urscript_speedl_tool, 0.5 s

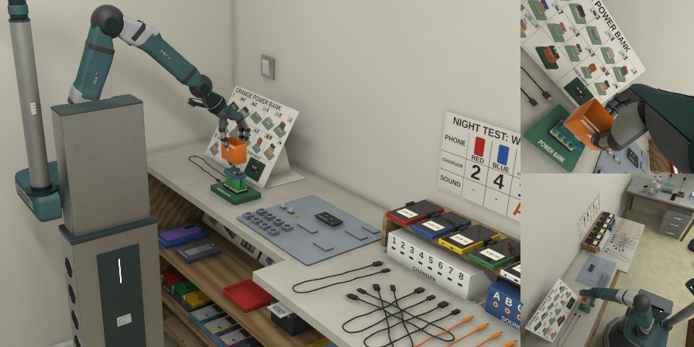R -85 766 2154, 9 99 -12, 81 0 58, 43, tips 15 17 124, 21 75 125, 4 75 126. Base. Camera 960, 0 38 93, 100 0 0

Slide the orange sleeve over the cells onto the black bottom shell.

speedl(in_tool([-0.002, 0.002, 0.043, -0.01, -0.02, -0.02]), a=5)
rq_move(180)
set_thumb([0.000, 0.000, 0.000])
set_index([0.000, 0.000, 0.000])
set_middle([0.000, 0.000, 0.000])
set_base([0.000, 0.000, 0.000])
